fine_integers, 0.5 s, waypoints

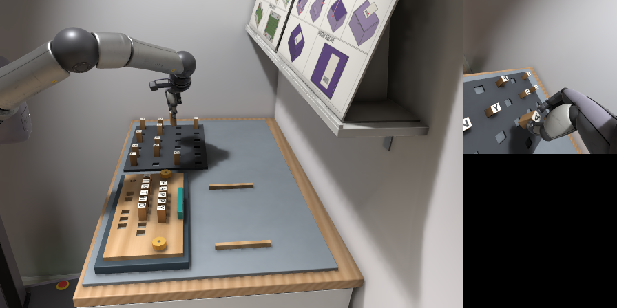R 529 8 127, 0 0 -100, -9 100 0, 5, tips 12 26 104, 13 50 105, 5 37 55, -8 34 50. Base. Camera 389 -1061 552, 26 84 -47, 96 -28 3
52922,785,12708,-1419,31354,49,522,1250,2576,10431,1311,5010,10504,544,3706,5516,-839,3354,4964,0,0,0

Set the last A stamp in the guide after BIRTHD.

49221,-11677,12708,-7505,30470,-11,0,1374,3969,10018,1529,3648,10011,546,3805,5273,-841,3480,4716,28,-37,0
